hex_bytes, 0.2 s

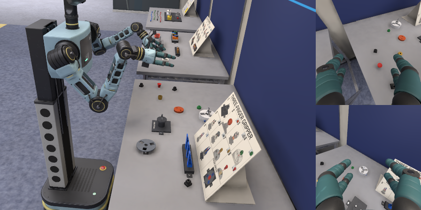R 73 482 1261, 89 31 33, 42 -31 -85, 76, tips 19 -46 131, 19 46 131, -19 46 131, -19 -46 131. L 39 627 1775, 68 64 -35, -46 0 -89, 110, tips 19 63 131, 19 -63 131, -19 -63 131, -19 63 131. Base. Camera 837, 3 50 87, 100 -6 0

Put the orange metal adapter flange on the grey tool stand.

71E5FF82396A67D905523800800800800800800800800800800800800800800800800800800035800800800800800800800800800800800800800800800
